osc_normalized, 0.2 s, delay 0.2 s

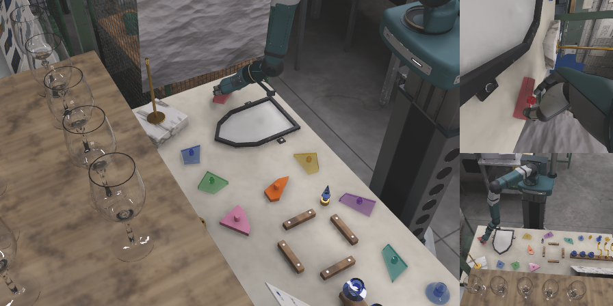R 520 -376 27, 8 -72 -69, 99 11 0, 23, tips 16 20 124, 15 73 125, 6 44 74. Camera 989 911 1151, -24 -64 -73, -93 37 -1

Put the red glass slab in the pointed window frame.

[0.002, 0.002, -0.008, 0.003, 0.017, 0.015, 0.84, 0.002, 0.016, -0.001, 0.007, -0.021, -0.006, 0.000, 0.000, -0.007]
